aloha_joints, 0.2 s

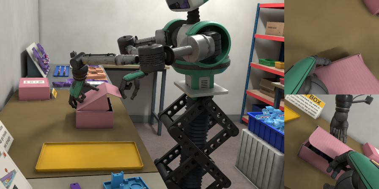R joints 83 22 -101 133 28 -99 112, 341 40 117, 12 9 -99, 99 -1 12, 20, tips 15 27 124, 24 66 126, 6 59 124, -10 40 66, -21 39 60. L joints 86 29 -90 70 104 -68 52, 535 33 110, -60 -49 -64, -75 5 66, 96, tips 15 12 123, 25 -112 122, 8 -117 122, -10 -40 66, -21 -39 60. Torso joints 256. Base. Camera 546 1434 495, -18 -95 -25, -98 17 6
[1.500, 0.509, -1.571, 1.221, 1.820, -1.184, 0.912, 1.00, 0.015, 0.012, 0.123, 0.025, -0.112, 0.122, 0.008, -0.117, 0.122, -0.010, -0.040, 0.066, -0.021, -0.039, 0.060, 1.454, 0.382, -1.768, 2.315, 0.487, -1.736, 1.961, 0.21, 0.015, 0.027, 0.124, 0.024, 0.066, 0.126, 0.006, 0.059, 0.124, -0.010, 0.040, 0.066, -0.021, 0.039, 0.060, 0.256, 0.000, 0.000, 0.000]

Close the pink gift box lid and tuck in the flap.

[1.494, 0.507, -1.576, 1.227, 1.827, -1.198, 0.917, 0.99, 0.015, 0.012, 0.123, 0.023, -0.100, 0.126, 0.004, -0.095, 0.127, -0.010, -0.040, 0.066, -0.021, -0.039, 0.060, 1.451, 0.355, -1.895, 2.270, 0.286, -1.734, 2.012, 0.31, 0.015, 0.027, 0.124, 0.024, 0.067, 0.125, 0.007, 0.079, 0.127, -0.010, 0.041, 0.066, -0.021, 0.039, 0.060, 0.257, 0.000, 0.000, 0.000]
